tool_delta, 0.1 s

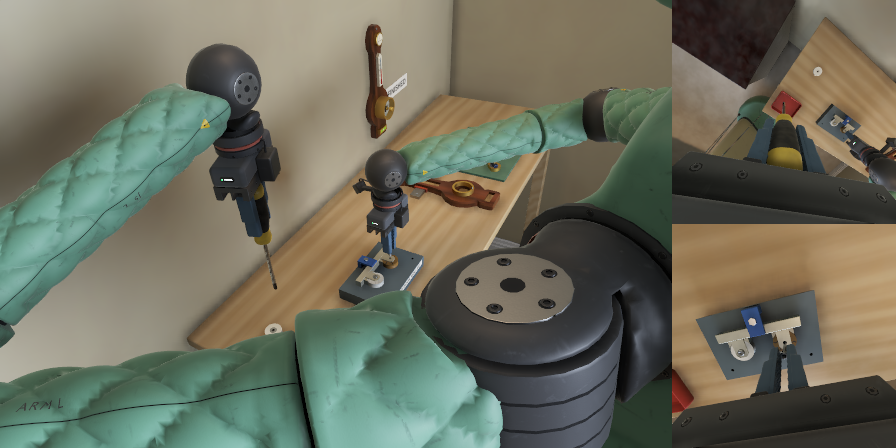R 48 761 884, 0 100 0, 55 0 84, 10. L -157 423 572, 0 100 0, 19 0 98, 29. Camera 848, -6 61 79, 99 10 0

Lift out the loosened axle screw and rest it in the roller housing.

R486514499500500500490 L500500500500500500471
